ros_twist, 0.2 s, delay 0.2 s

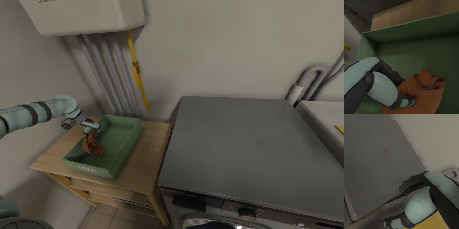R 471 -390 981, 0 0 -100, 82 57 0, 57, tips 13 4 105, 18 74 105, 3 74 105. L 408 606 837, -34 21 -91, -77 50 40, 9, tips 10 -18 105, 17 -38 104, 7 -40 107. Base. Head 24 28. Camera 188 37 1304, 69 35 -63, 39 -92 -8

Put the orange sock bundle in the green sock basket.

right_twist: {linear: {x: 0.000, y: 0.000, z: 0.000}, angular: {x: 0.00, y: 0.00, z: 0.00}}
right_gripper: {position: 0.057}
right_thumb: {thumb_x: 0.000, thumb_y: 0.000, thumb_z: 0.000}
right_index: {index_x: 0.000, index_y: 0.000, index_z: 0.000}
right_middle: {middle_x: 0.000, middle_y: 0.000, middle_z: 0.000}
left_twist: {linear: {x: 0.075, y: -0.051, z: -0.114}, angular: {x: 0.00, y: 0.00, z: 0.00}}
left_gripper: {position: 0.000}
left_thumb: {thumb_x: 0.000, thumb_y: 0.000, thumb_z: 0.000}
left_index: {index_x: 0.000, index_y: 0.000, index_z: 0.000}
left_middle: {middle_x: 0.000, middle_y: 0.000, middle_z: 0.000}
cmd_vel: {linear: {x: 0.000, y: 0.000}, angular: {z: 0.00}}
head: {pan: 0.00, tilt: 0.00}
